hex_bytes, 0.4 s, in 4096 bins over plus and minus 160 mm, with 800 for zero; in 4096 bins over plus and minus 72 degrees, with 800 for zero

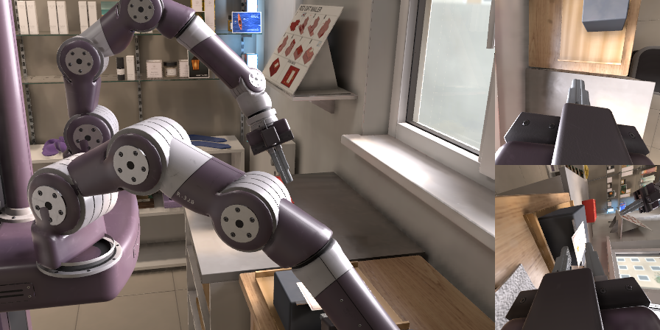R 146 511 775, -22 24 95, -5 -97 23, 28. L 90 385 1083, 39 87 -29, -92 38 -11, 0. Base. Camera 598, 0 31 95, 100 -1 0

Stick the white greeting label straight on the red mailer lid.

7F47FC8178028057F4FF5800800800800800800FFF800800800
